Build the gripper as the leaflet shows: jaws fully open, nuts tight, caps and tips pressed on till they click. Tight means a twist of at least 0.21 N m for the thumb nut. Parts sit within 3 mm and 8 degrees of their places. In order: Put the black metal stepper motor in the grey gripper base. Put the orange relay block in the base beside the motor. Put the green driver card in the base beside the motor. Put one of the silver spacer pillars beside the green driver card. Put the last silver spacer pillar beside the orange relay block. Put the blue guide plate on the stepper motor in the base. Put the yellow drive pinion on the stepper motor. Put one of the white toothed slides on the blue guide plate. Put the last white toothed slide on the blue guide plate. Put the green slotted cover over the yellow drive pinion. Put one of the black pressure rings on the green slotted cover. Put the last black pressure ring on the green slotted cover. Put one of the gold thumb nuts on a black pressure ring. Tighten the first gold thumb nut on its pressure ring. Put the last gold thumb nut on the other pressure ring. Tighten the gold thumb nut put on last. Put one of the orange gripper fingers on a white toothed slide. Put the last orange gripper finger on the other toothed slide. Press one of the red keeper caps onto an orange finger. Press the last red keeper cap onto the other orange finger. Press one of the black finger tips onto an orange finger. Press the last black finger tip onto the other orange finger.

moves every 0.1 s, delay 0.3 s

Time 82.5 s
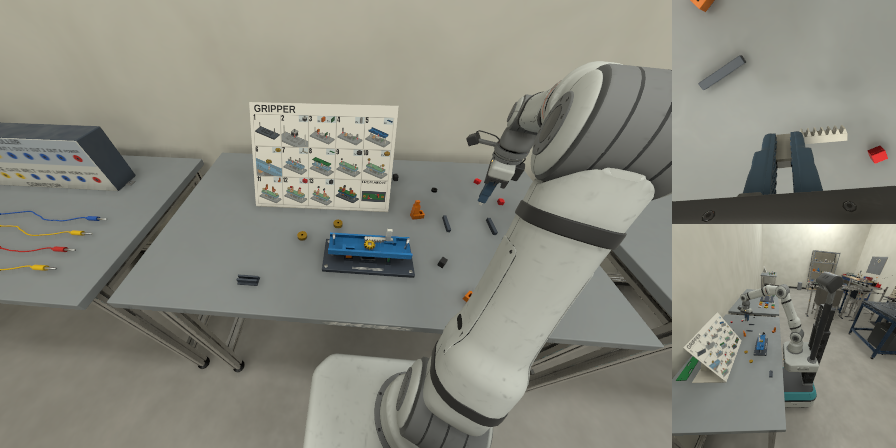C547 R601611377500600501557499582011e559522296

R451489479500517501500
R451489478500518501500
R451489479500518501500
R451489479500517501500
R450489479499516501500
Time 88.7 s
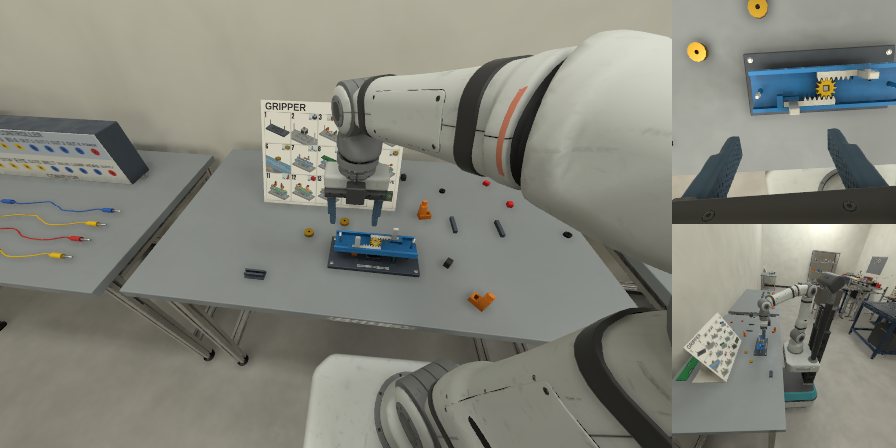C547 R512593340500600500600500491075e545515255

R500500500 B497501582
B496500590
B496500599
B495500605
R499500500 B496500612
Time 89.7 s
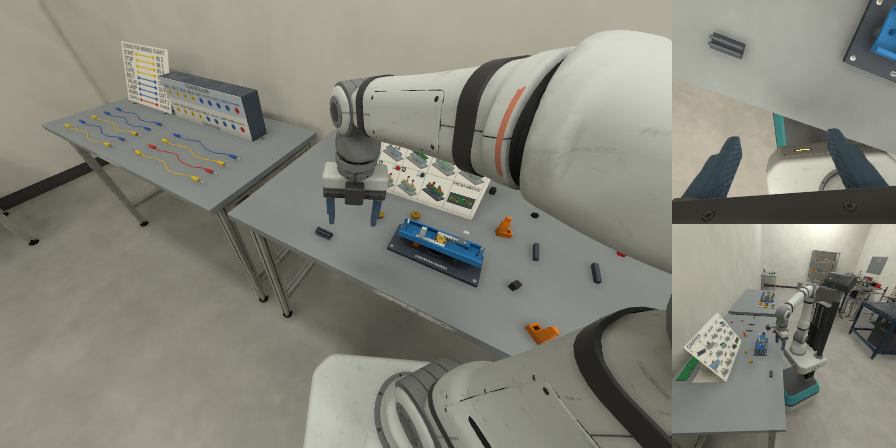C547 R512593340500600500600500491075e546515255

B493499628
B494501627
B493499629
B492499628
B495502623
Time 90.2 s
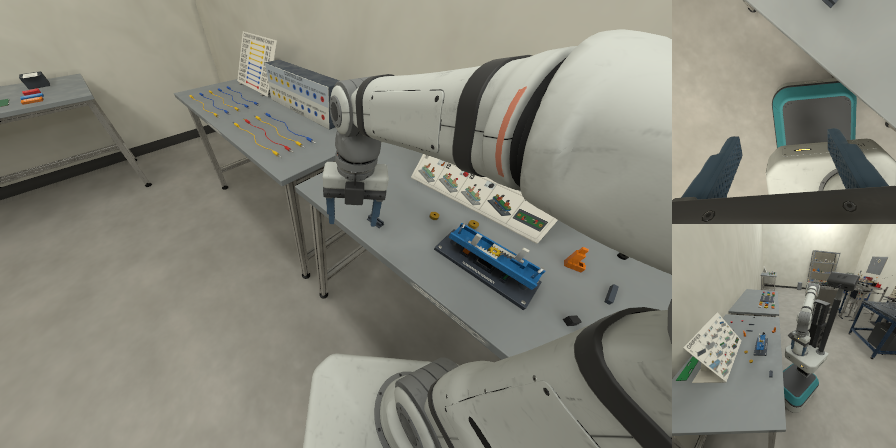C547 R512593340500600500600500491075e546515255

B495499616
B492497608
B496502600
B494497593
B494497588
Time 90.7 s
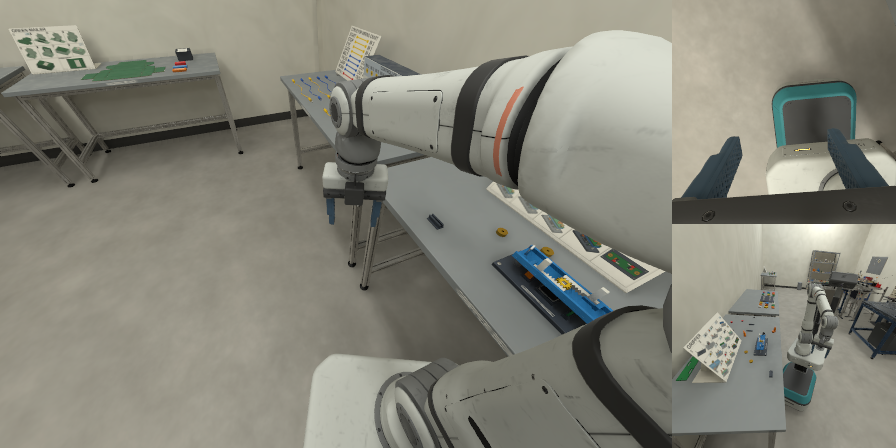C547 R511592340499600501600501491075e544515257

B497500584
B494496576
R505497495 B496498572
R499501502 B498499565
B497496557
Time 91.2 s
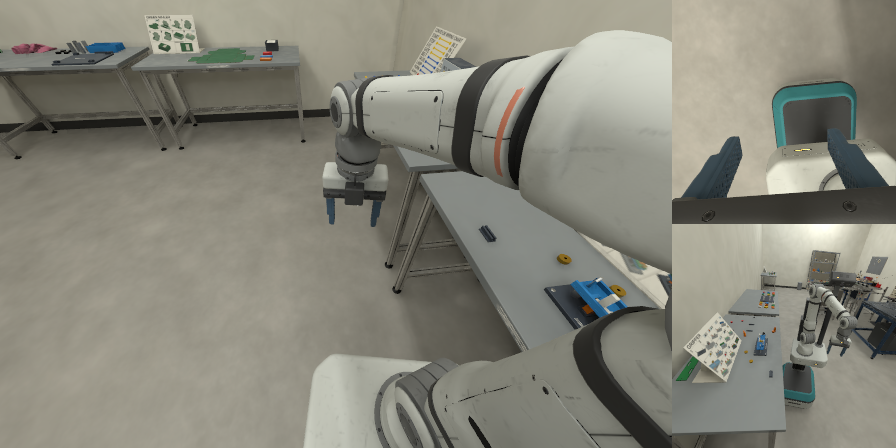C547 R511593340500600500600500491075e545515256

B498497551
B498498544
B498497535
R502499499 B499497526
B499497518
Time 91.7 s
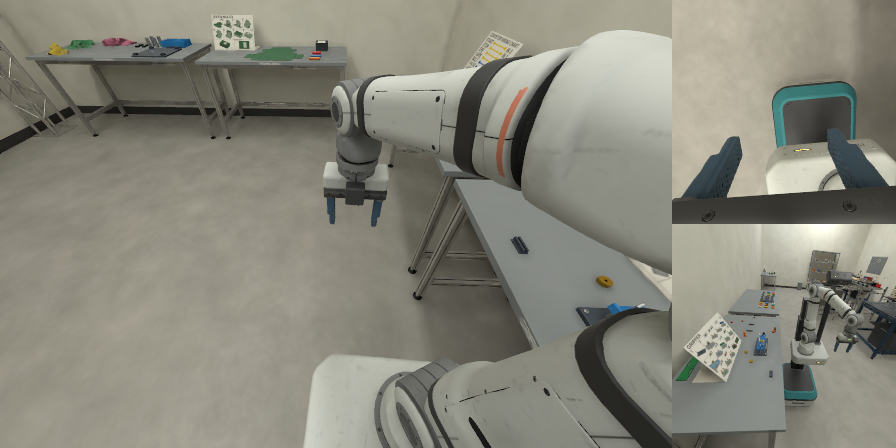C547 R512593340500600500600500491075e546515255

hold
hold
hold
hold
R500500500
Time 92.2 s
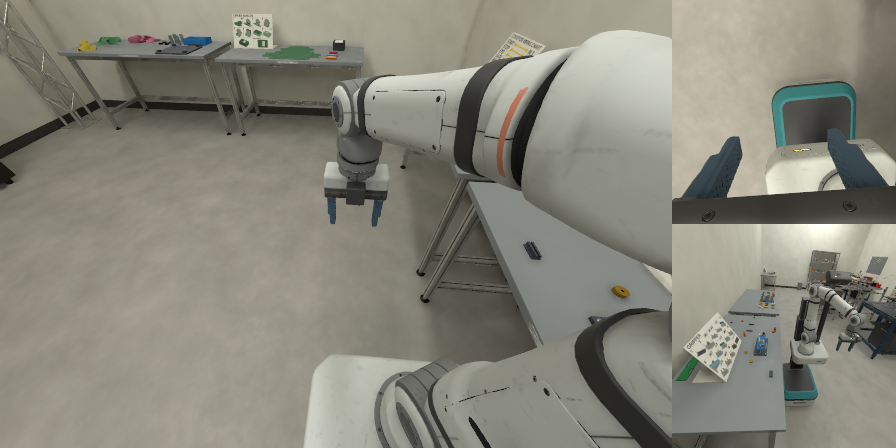C547 R512593340500600500600500491075e546515255

hold
hold
B502500500
B507500499
B513500499
B520500498
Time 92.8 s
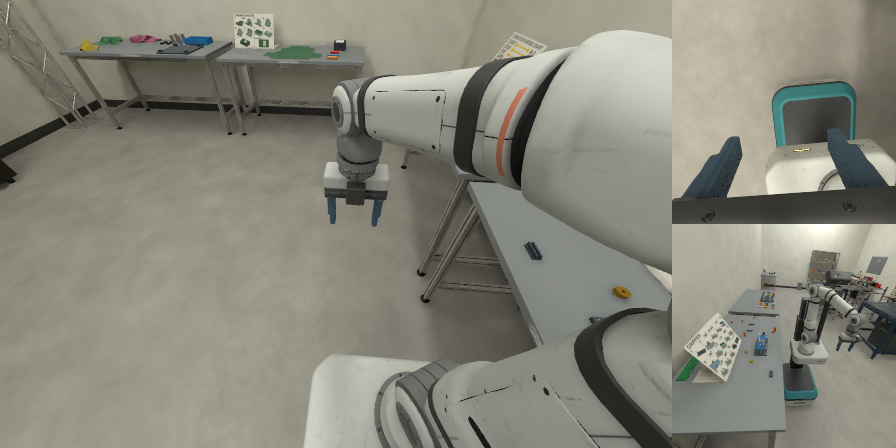C547 R512593340500600500600500491075e545515255

B527500497
B534500497
B540500497
B545501496
B550501496
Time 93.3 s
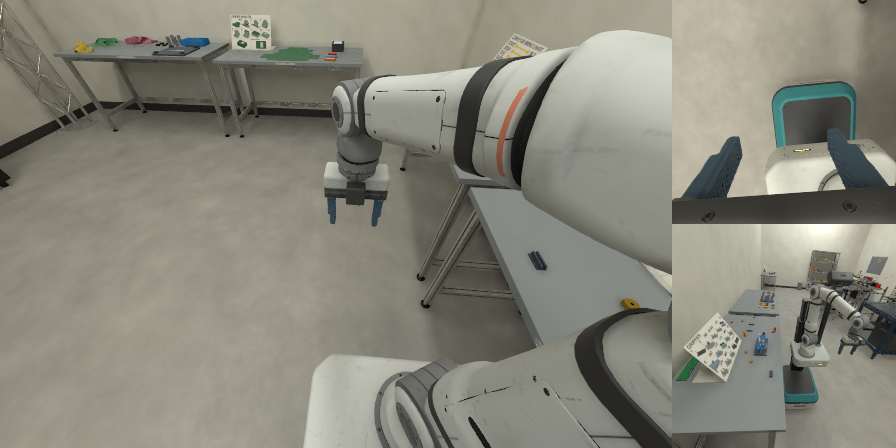C547 R512593340500600500600500491075e545515255

B553501494
B555501493
B557500492
B558500491
B558500492
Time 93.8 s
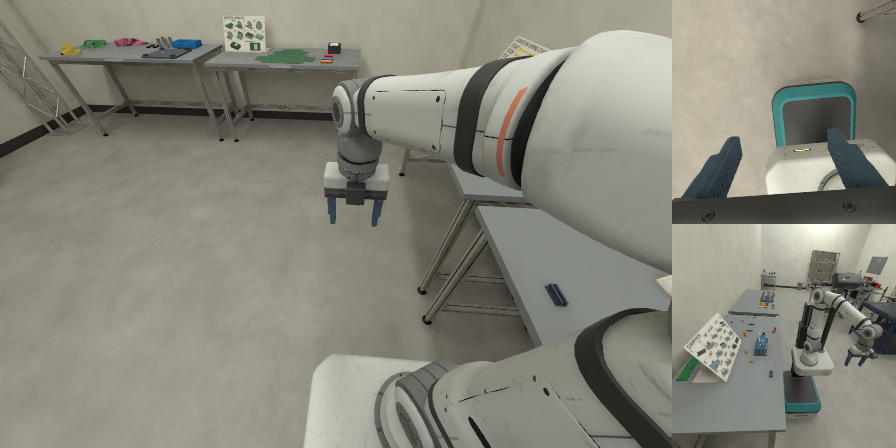C547 R512593340500600500600500491075e545515255

B556500493
B553500493
B550500494
B546500494
B541500496
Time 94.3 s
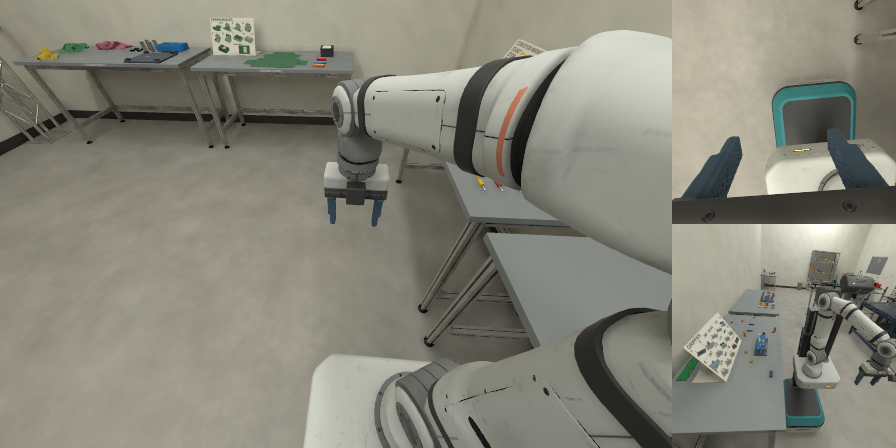C547 R512593340500600500600500491075e545515255

B535500497
B529499497
B522499498
B515499501
B508499502
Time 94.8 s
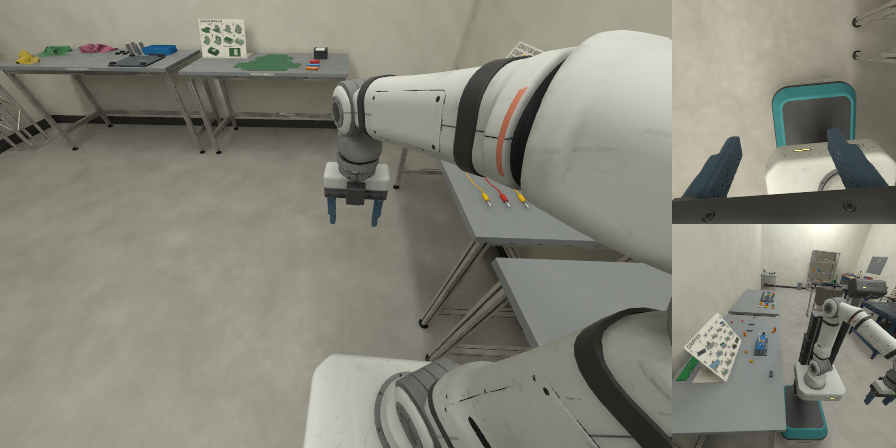C547 R512593340500600500600500491075e545515255

B502499499
B500499494
B501499486
B502499475
B502499464
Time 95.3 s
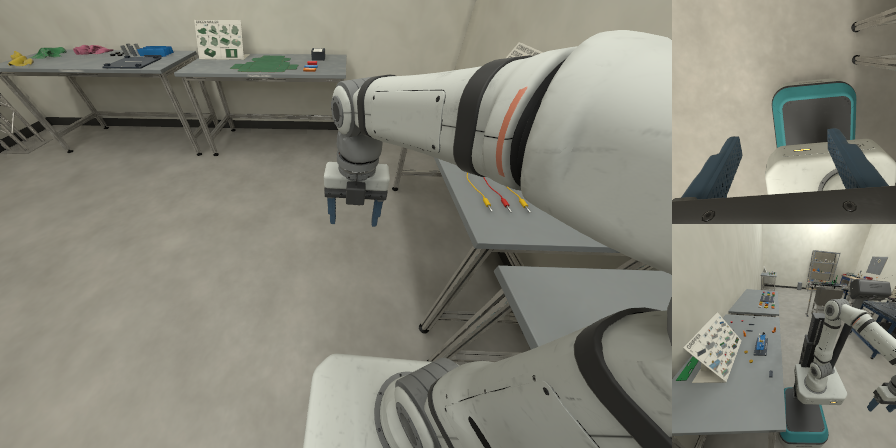C547 R512593340500600500600500491075e545515255

B502499454
R501500501 B503499445
B503499436
R501500500 B503499428
B504499418
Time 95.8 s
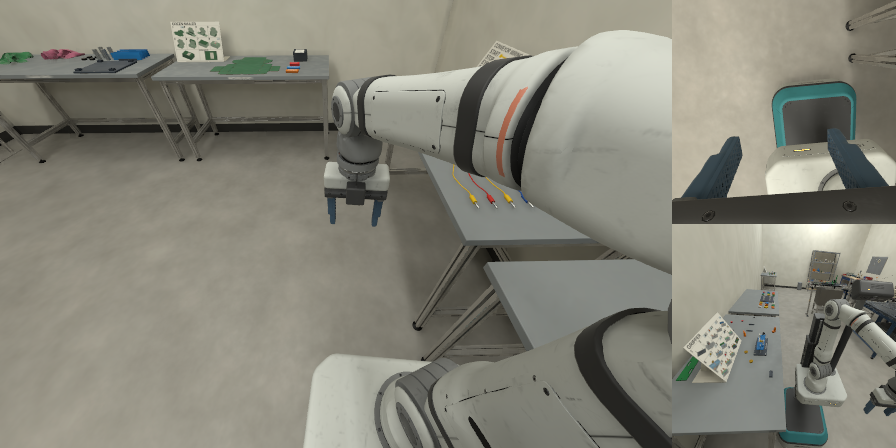C547 R512593340500600500600500491075e545515255

B505498409
B504499403
R499500499 B504499398
B507497393
B505499392
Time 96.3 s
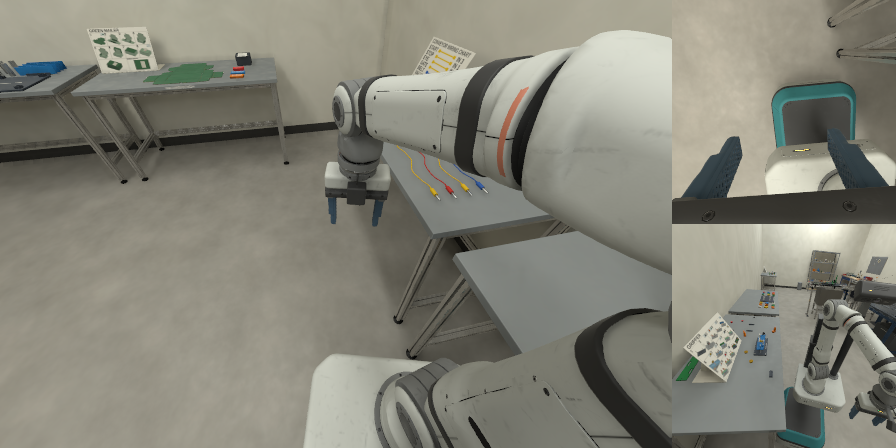C547 R512593340500600500600500491075e545515255

B505499389
R501499500500501500500 B508495393
B505498391
B506496387
B508493389
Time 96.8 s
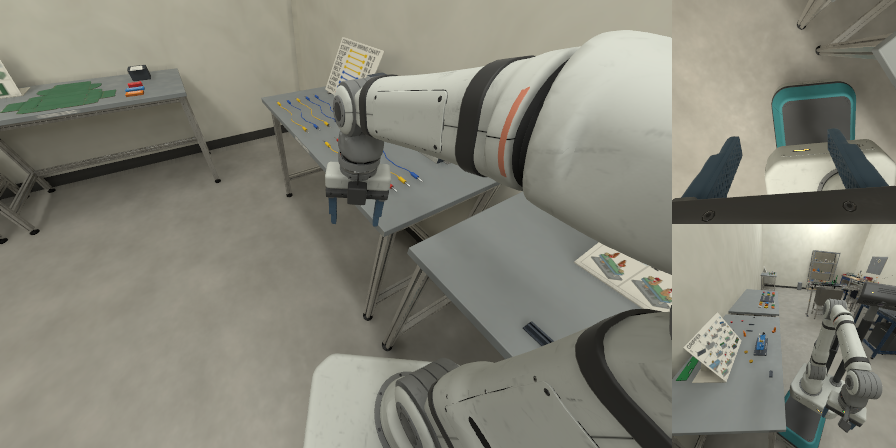C547 R512593340499600500600501490075e544515254

B505498393
B506494394
R505501503 B506493397
B503497400
B505492405
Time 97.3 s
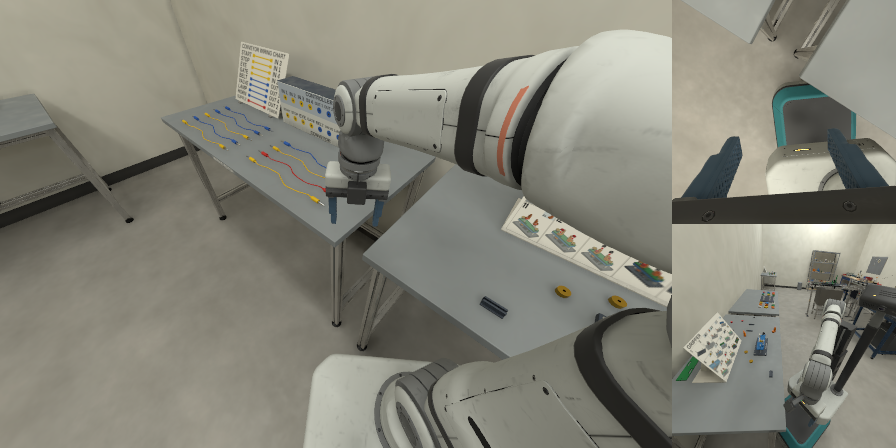C547 R513593340500600500599500490075e545515255

B503493410
B501494412
B503490421
B501491425
B500492428
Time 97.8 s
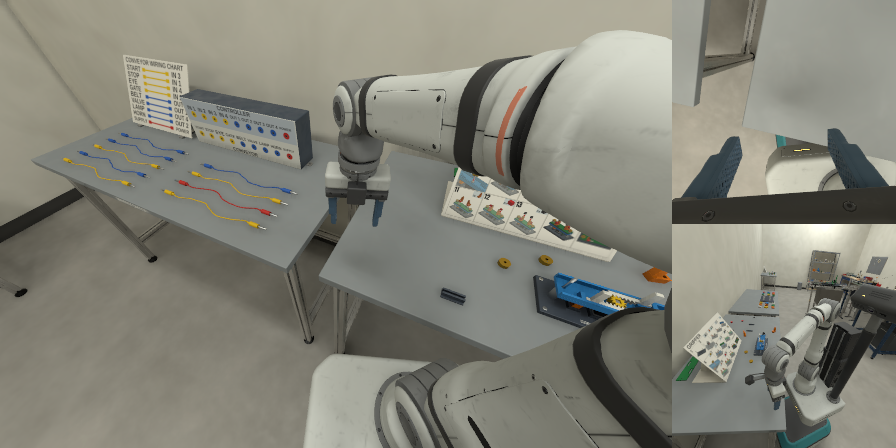C547 R513593340500600500599500490075e545515255

B501489437
B500491444
R496499497 B500490449
R501500500500499500500 B500489457
B499490464
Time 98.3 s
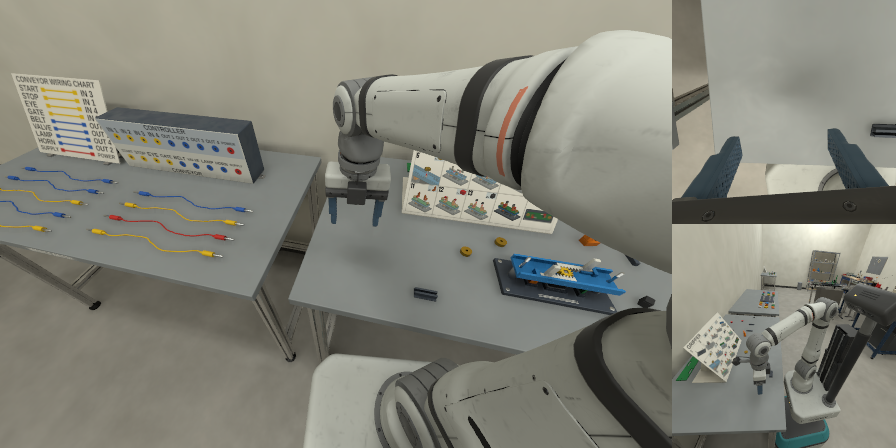C547 R513593340500600500599500490075e546515255

B499489472
B499489481
R499500500
R498500499
hold
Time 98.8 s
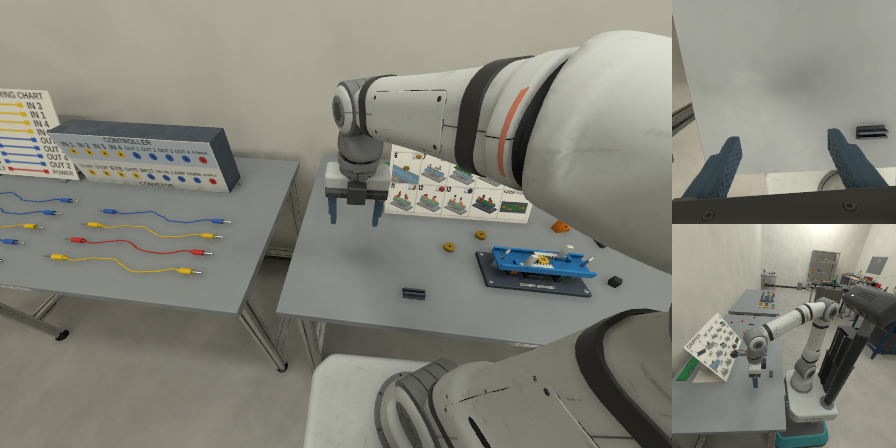C547 R512593340500600500600500491075e545515255

hold
hold
hold
R498501513498493500500 B500500500
R497502528496486500500
R495504541495480499500
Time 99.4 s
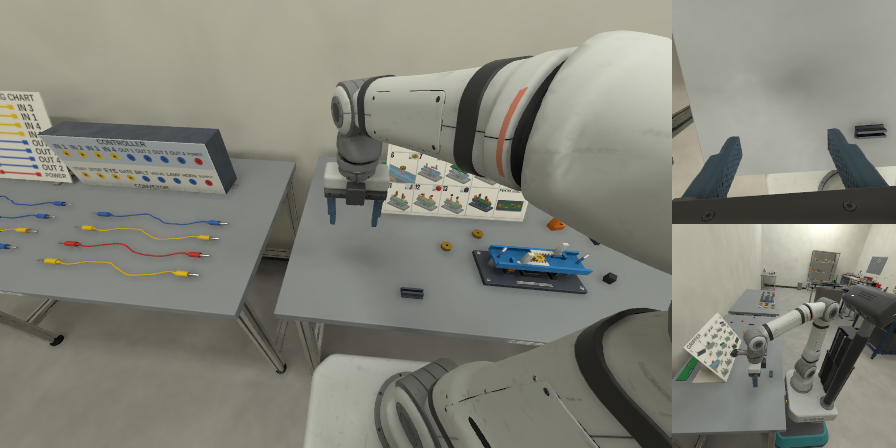C547 R512593340500600500600500491075e545515255

R496504546494477499500
R496505549493475498500
R498507551492475498500
R499507550492474497500
R501508550492474495500
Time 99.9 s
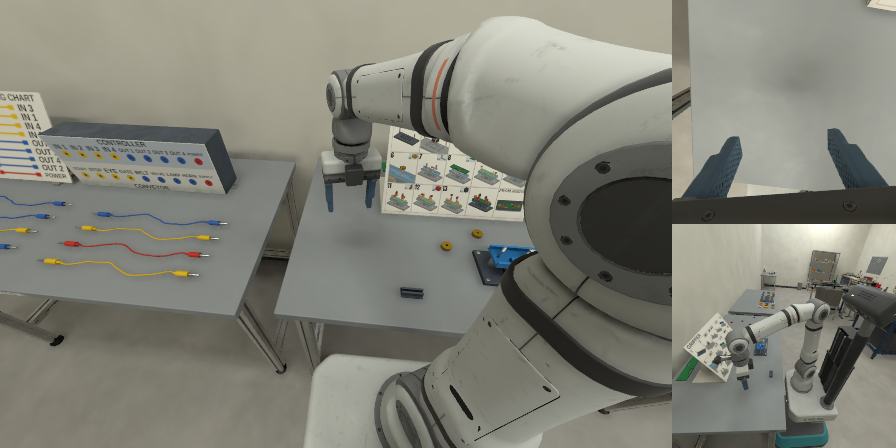C547 R510594358502600492597500522075e537516280

R502509550492474494500
R504509549492473493500
R506510547492473491500
R506511545493473490500
R506512545493473488500
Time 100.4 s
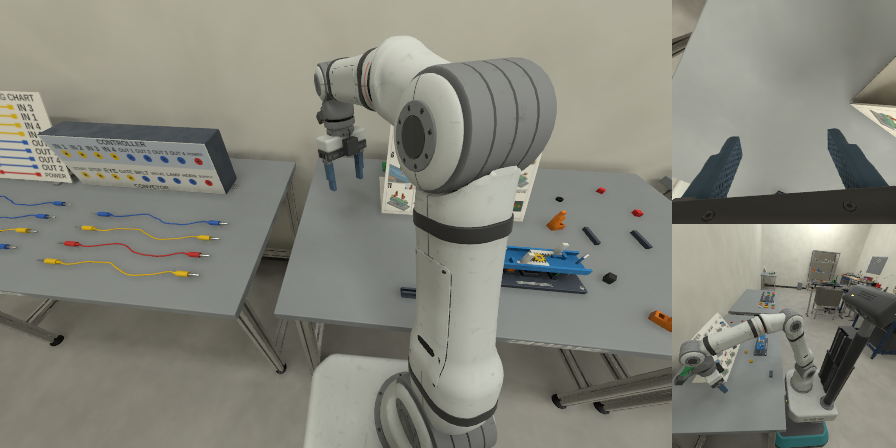C547 R511599385517597480576500565075e527529311

R507513545494474487500
R508515547496475487500
R510516549497475486500
R513516549498478486500
R515517549499481486500
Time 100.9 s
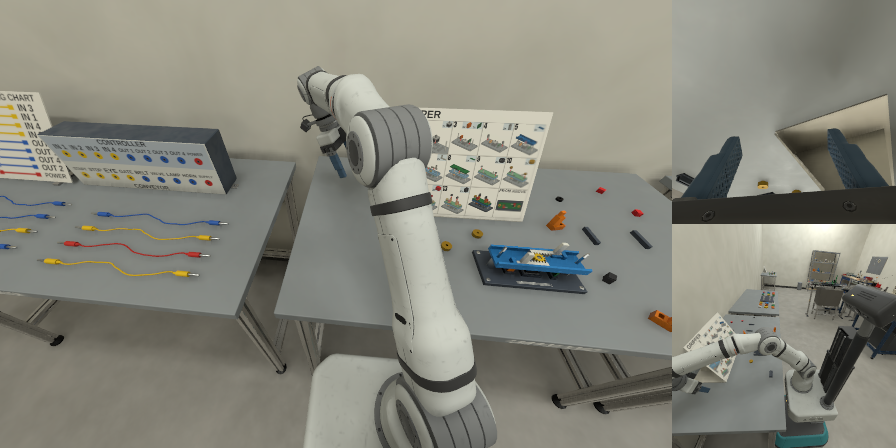C547 R515605409545588482535501594075e517548333

R522516547500483487500
R527517544501485488500
R533516539501489491500
R538516534501493494500
R541514526502496496500
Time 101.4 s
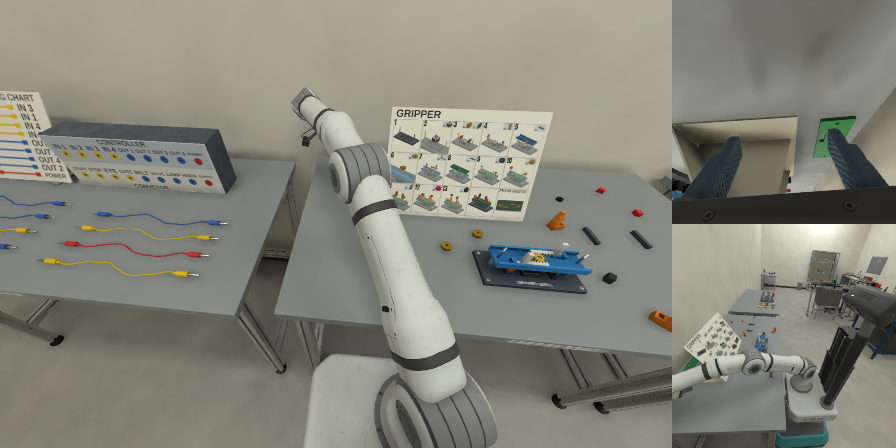C547 R524615435567574500500501600075e513570347

R541511519502499498500
R538507511
R533506507500501500500
R526504503500502500500
R520503502
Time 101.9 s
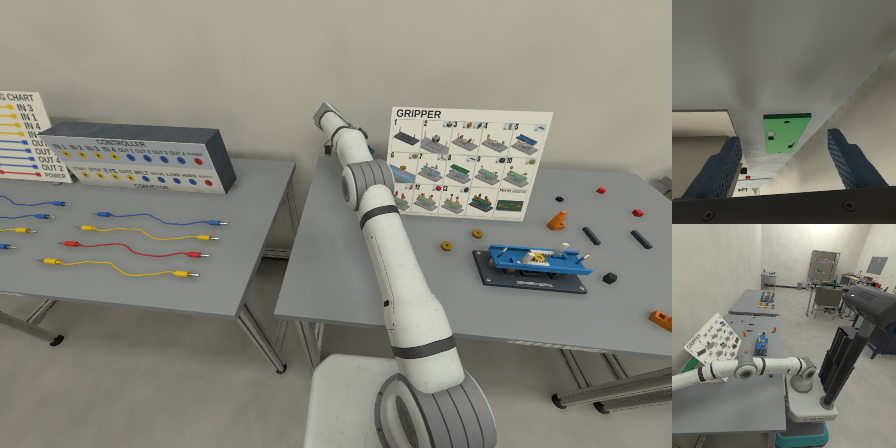C547 R544622449573568506491500600075e522579354

R511501501
hold
R500500500
hold
R501501499
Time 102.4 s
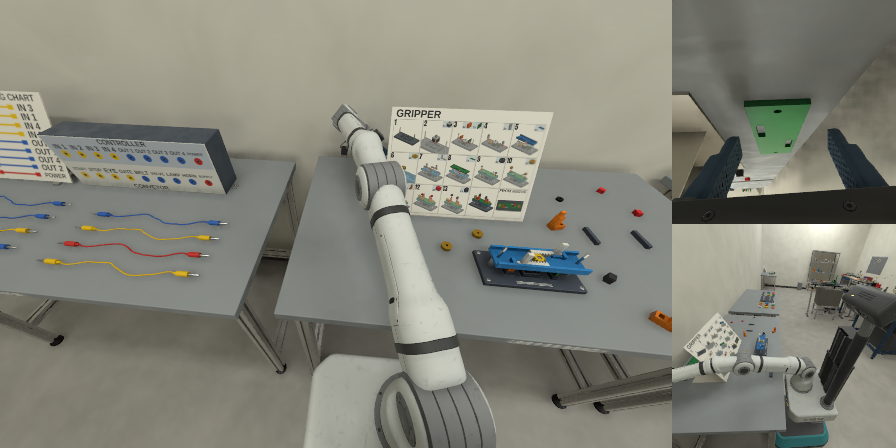C547 R555624450573568505493500600075e526580355

R504504498500501500500
R508508497501503500500
R510511497
R510510497500502500500
R506508498
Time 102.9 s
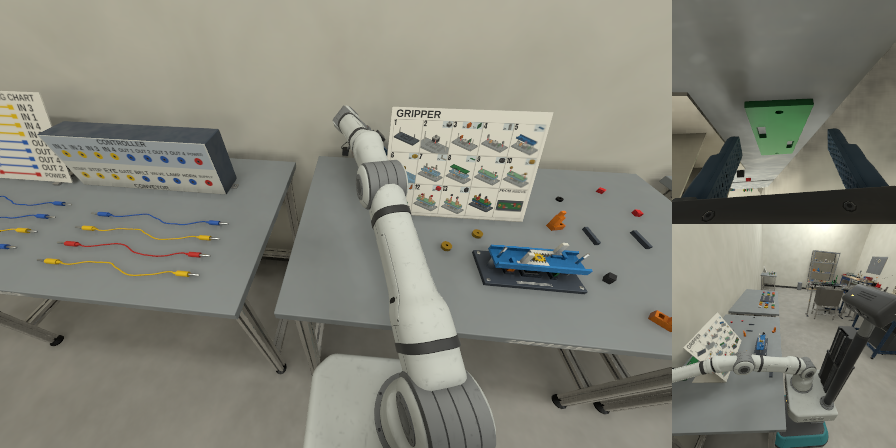C547 R557626449573568504495500600075e527580355

R502507500500501500500
hold
hold
R500500499500500500468
hold
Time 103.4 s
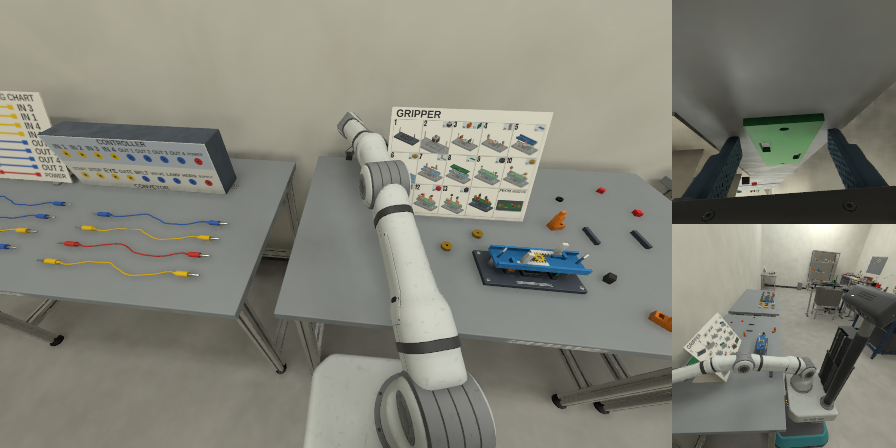C547 R560630449573568502497500600075e528580356

R500500500
hold
hold
hold
R497499500500499500500
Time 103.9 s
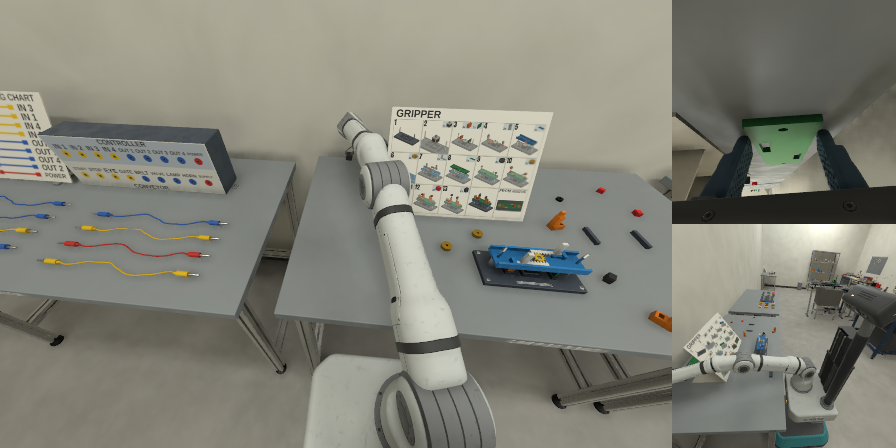C547 R559630449573568502497500600055e528580356

R490497500500497500500
R480496499500495500500
R471495497500494500500
R464496494500493500500
R461498492500492500500
